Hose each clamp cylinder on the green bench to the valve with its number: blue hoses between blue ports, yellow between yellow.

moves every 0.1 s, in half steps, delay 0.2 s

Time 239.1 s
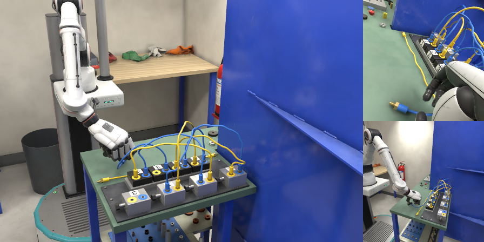C524 R442689571507598517596499471013t524542655i525591657m509562605r486557594l470556585e391543624

R500526512512492495500
R499528513
R501524510
R500516504
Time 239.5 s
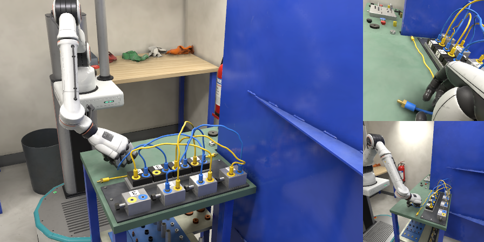C524 R443693574508595531598498478013t524542655i525591657m509562605r486557594l470556585e392552616

R499506502
R499502502
hold
hold
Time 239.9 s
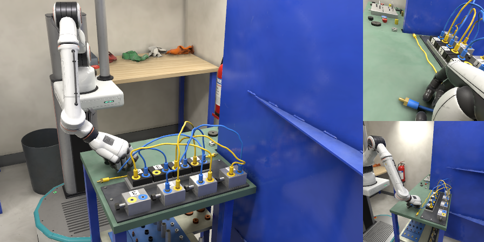C524 R443698575509595531598498479013t524542655i525591657m509562605r486557594l470556585e392554614

R501500503513492498500t500502500i500497500
R500502504525486496500t500505500i500495500
R497506501520490497500i500495500
Ri501494500
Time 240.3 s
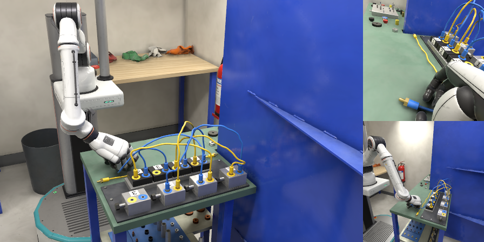C524 R443698576509594532598498479013t524542655i525591657m509561605r486557594l470556585e392556613

Rt500502500i501495500
R500502504i501495500
Rt499503500i500495500
Ri500495500
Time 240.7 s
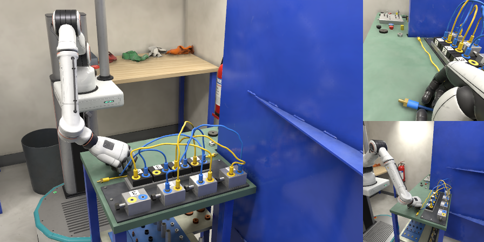C524 R443698576508590543599499485005t525547654i525585657m509561605r486557594l470556585e393561610

Rt499503501i500495500
Rt500504501i501495500
Ri501495499
Rt500504500i501495499
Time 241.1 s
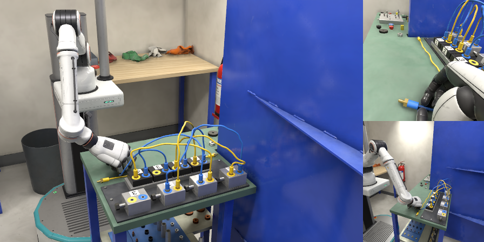C524 R443698576508590543599499485000t525550654i526579657m509561605r486557594l470556585e393561610

Rt499504500i500495499
R501494503498498499500t499505500i500495499
R507456499492496493500t500504498i501495497r500500499
R515412494484492488500t501514492i503486491m500500496r500501496l500500497
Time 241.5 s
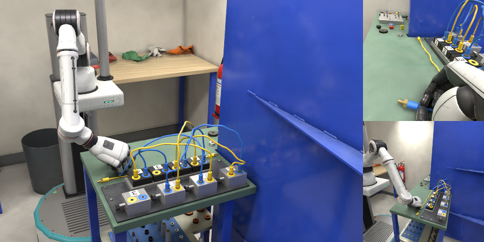C524 R443698576508590543599499485000t525553655i527575658m509561605r486557594l470556585e393561610

R514386487474490485500t502521488i504479486m500499495r500500496l501500496
R511388481470488483500t502522487i504478485r500500496l501501496
R508392474470486483500t503524486i505476484m500500495r500500496l501501496
R506398469470486483500t503525485i505476483m500500495r500500496
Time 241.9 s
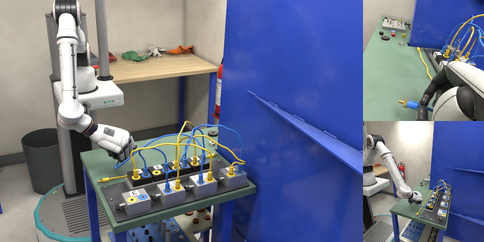C524 R446683574512594532599490491000t525554655i527574657m509561602r486557591l470556582e391550618

R508400465468488484500r500501496l500501497
R509406464468490487500t503526485m500500496r500501496l500501497
R509410459468490487500m500500496r500501496l500501497
R509412455466490488500m500500496r499501496l500501497
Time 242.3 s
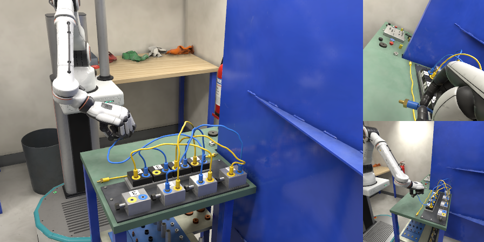C524 R448661566521597510597478504000t525554655i527573657m509561596r486557586l470557578e388539629

R513418452466492488500i506476482m500501497l500501497
R516424447466494488500m500501497r499502498
R521432438465494489500m500502498r500502498l500501498
R525440431464494491500m500502498
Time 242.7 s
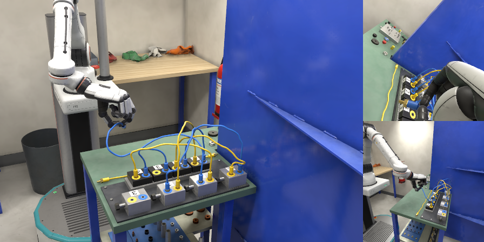C524 R451643555530595487595472517000t525555655i527573657m509561592r486559581l469558574e386533637

R531452425462496490500r500502499
R534464423462498490500
R540474417461498492500
R543486412460498494500
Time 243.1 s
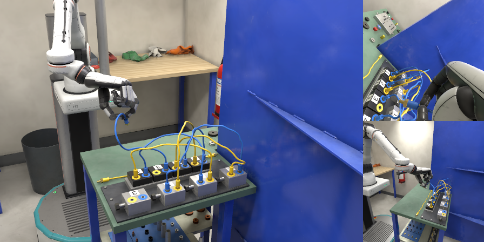C524 R456630541536587467592472528000t525555655i527573657m509563589r486560580l469559572e387533637

R545500408462500495500
R545514408462502495500
R545532413461502496500
R541552424463504500500
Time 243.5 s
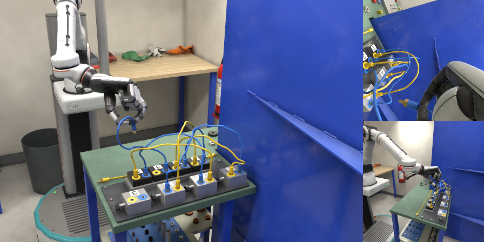C524 R466626518541571443590478537000t525555655i527573657m509564589r486561580l469560572e390539629

R528578447469502503500
R516598472472500505500
R504610493477498508500
R496612507482498508500
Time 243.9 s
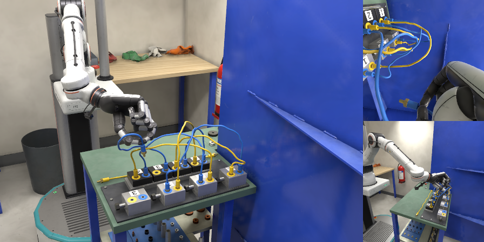C524 R475636501541555427590488541000t525555655i527573657m509564589r486561580l469560572e396550618

R494602515487500507500
R494584515
R496560511
R496542507t502524486i505477484
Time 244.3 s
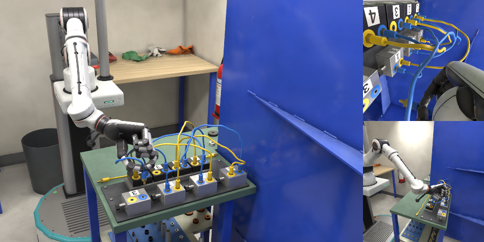C524 R475658500539547421590499543000t525555655i527573657m509564589r486561580l469560572e399560612

R498520503t502520489i504481487m500501498r500501498l500501499
Rt501516492i503484490m500501497r499501497l500501498
Rt500512493i502487492m500501498r499501498l500501499
Ri502487492m500500501l501500500
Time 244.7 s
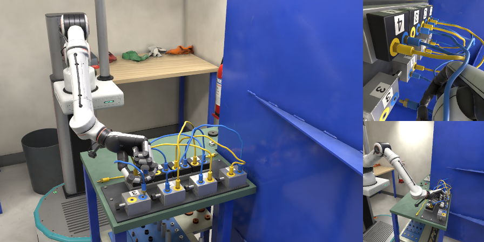C524 R475668501538547420590499543000t526555655i527573657m509564588r486562579l469560572e400564609

Rt499513493r500500501l501499501
R499498502i494490493
Rl501499501
Ri497488492m500499501
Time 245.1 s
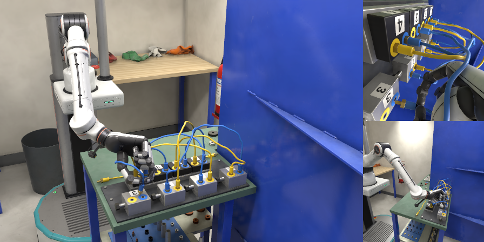C524 R475668501538547420590499543000t529553655i535572658m509565588r485562578l468560571e400564609

R499498502499500502500t500515493i501486491
Rt501514493i503487492
hold
hold
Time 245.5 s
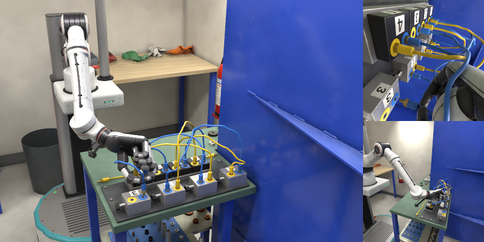C524 R475668501538547420590500543000t525554655i527573657m509564589r485562579l468560571e400564609

R495504504
R492508507
R493506505
hold
